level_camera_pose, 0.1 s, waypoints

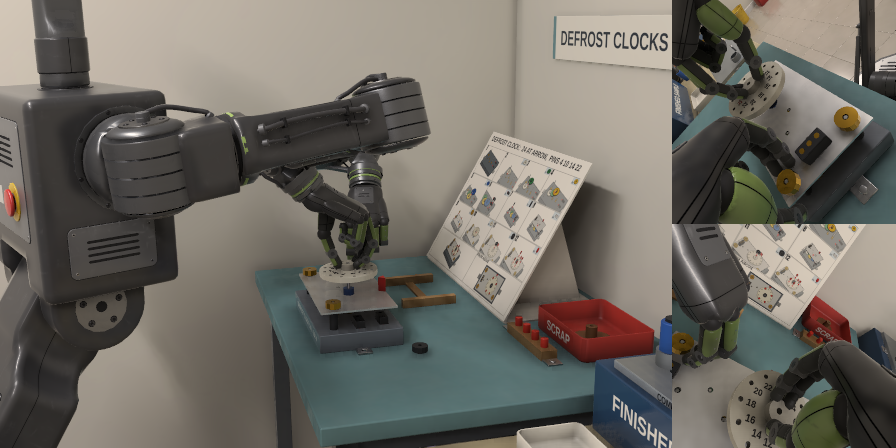R 8 392 1333, 4 100 2, 100 -4 8, 15, tips 14 30 124, 23 61 125, 6 61 125, -10 43 56, -22 42 51. L 28 435 1464, 1 100 0, 5 0 100, 35, tips 15 -22 124, 24 -72 125, 6 -72 125, -10 -41 66, -22 -39 60. Base. Camera 514, -1 24 97, 100 3 0
R502598583504600502600496508015t500500500i500500500m500500500r500500500l500500500 L507609616501600500505500600035t500500500i500500500m500500500r500500500l500500500 B500500500

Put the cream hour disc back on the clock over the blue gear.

R502600583504600502600496508001t501516495i500494499m500490496l501498501 Lt500501500i500499500m501501500 B500500501
